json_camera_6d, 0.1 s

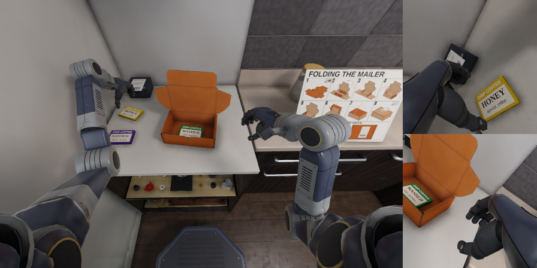R 165 -15 527, -22 43 88, -20 -90 39, 44, tips 15 17 125, 21 76 125, 4 76 125, -13 77 121, -27 79 109. L -363 -165 714, -24 54 81, -36 72 -59, 87, tips 15 4 124, 21 -97 125, 4 -97 125, -12 -98 122, -28 -98 106. Base. Camera 553, 0 -63 -78
{"right": {"position": [0.165, -0.015, 0.527], "rotation": [-0.954, 0.091, -0.285, -0.202, -0.898, 0.391], "gripper": 0.044, "thumb": [0.015, 0.017, 0.125], "index": [0.021, 0.076, 0.125], "middle": [0.004, 0.076, 0.125], "ring": [-0.013, 0.077, 0.121], "little": [-0.027, 0.079, 0.109]}, "left": {"position": [-0.363, -0.165, 0.714], "rotation": [0.903, 0.429, -0.022, -0.358, 0.723, -0.591], "gripper": 0.087, "thumb": [0.015, 0.004, 0.124], "index": [0.021, -0.097, 0.125], "middle": [0.004, -0.097, 0.125], "ring": [-0.012, -0.098, 0.122], "little": [-0.028, -0.098, 0.106]}, "base": [0.000, 0.000, 0.000]}

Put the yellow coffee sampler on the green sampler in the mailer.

{"right": {"position": [0.165, -0.015, 0.527], "rotation": [-0.954, 0.091, -0.285, -0.203, -0.898, 0.391], "gripper": 0.044, "thumb": [0.015, 0.018, 0.125], "index": [0.022, 0.076, 0.125], "middle": [0.004, 0.076, 0.125], "ring": [-0.013, 0.076, 0.122], "little": [-0.028, 0.079, 0.109]}, "left": {"position": [-0.375, -0.153, 0.737], "rotation": [0.902, 0.430, -0.016, -0.357, 0.727, -0.587], "gripper": 0.087, "thumb": [0.015, 0.004, 0.124], "index": [0.021, -0.097, 0.125], "middle": [0.004, -0.098, 0.125], "ring": [-0.012, -0.098, 0.122], "little": [-0.028, -0.098, 0.106]}, "base": [0.000, 0.000, 0.000]}
